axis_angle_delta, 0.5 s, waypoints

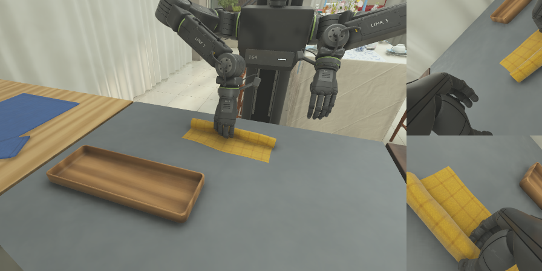R 511 -65 22, -35 1 -94, 93 7 -35, 20, tips 13 20 105, 17 54 106, 3 52 105, -11 50 103, -24 48 91. L 453 158 103, 0 0 -100, -100 5 0, 46, tips 12 -10 104, 18 -69 105, 3 -69 106, -11 -69 102, -23 -70 92. Base. Camera 1111 38 403, -79 -26 -55, -31 95 0

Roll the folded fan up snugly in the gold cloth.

right position: -0.6 0.1 0.1; rotation: 0.07 1.00 0.02 17.9; gripper: 0.6; thumb: 0.0 0.9 -0.2; index: 0.0 -0.5 -0.2; middle: 0.0 -0.1 -0.1; ring: 0.0 -0.1 -0.1; little: 0.0 0.2 0.1
left position: 0.0 0.0 0.0; gripper: 4.6; thumb: 0.0 0.0 0.0; index: 0.0 0.0 0.0; middle: 0.0 0.0 0.0; ring: 0.0 0.0 0.0; little: 0.0 0.0 0.0
base: 0.0 0.0 0.0
